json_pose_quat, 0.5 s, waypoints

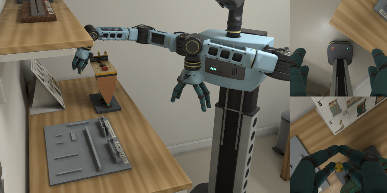R 362 -733 251, 16 -39 -91, -93 -36 -1, 0, tips 18 -6 130, 19 7 131, -19 14 131, -19 -12 132. L 474 29 311, 0 0 -100, 0 -100 0, 112, tips 19 66 131, 19 -66 131, -19 -66 131, -19 66 131. Base. Camera 1430 554 822, -72 -56 -41, -61 79 -1
{"right": {"position": [0.362, -0.733, 0.251], "rotation": [0.118, 0.806, -0.551, 0.179], "gripper": 0.000, "thumb": [0.018, -0.006, 0.130], "index": [0.019, 0.007, 0.131], "middle": [-0.019, 0.014, 0.131], "ring": [-0.019, -0.012, 0.132]}, "left": {"position": [0.474, 0.029, 0.311], "rotation": [0.001, -1.000, 0.000, 0.001], "gripper": 0.112, "thumb": [0.019, 0.066, 0.131], "index": [0.019, -0.066, 0.131], "middle": [-0.019, -0.066, 0.131], "ring": [-0.019, 0.066, 0.131]}, "base": [0.000, 0.000, 0.000]}

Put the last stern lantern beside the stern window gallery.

{"right": {"position": [0.254, -0.785, 0.316], "rotation": [0.121, 0.806, -0.552, 0.178], "thumb": [0.018, -0.004, 0.130], "index": [0.019, 0.004, 0.129], "middle": [-0.019, 0.007, 0.129], "ring": [-0.019, -0.005, 0.129]}}
